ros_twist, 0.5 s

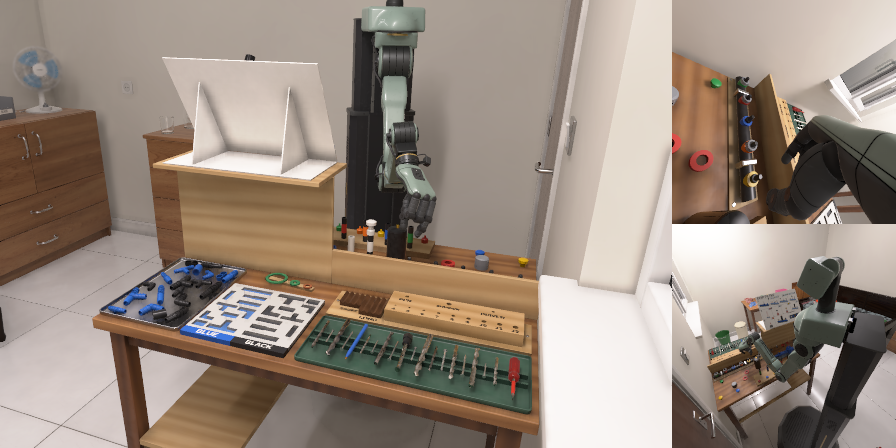R 661 -72 146, 10 -24 -97, 95 33 2, 27, tips 20 24 149, 20 88 150, 8 52 89, -13 49 80. Base. Camera 1927 -451 642, -93 13 -35, 13 99 2

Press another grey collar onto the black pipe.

twist: {linear: {x: -0.170, y: -0.157, z: -0.016}, angular: {x: -0.19, y: -0.07, z: 0.19}}
gripper: {position: 0.027}
thumb: {thumb_x: 0.000, thumb_y: 0.000, thumb_z: 0.000}
index: {index_x: 0.000, index_y: 0.000, index_z: 0.000}
middle: {middle_x: 0.000, middle_y: 0.000, middle_z: 0.000}
ring: {ring_x: 0.000, ring_y: 0.000, ring_z: 0.000}
cmd_vel: {linear: {x: 0.000, y: 0.000}, angular: {z: 0.000}}
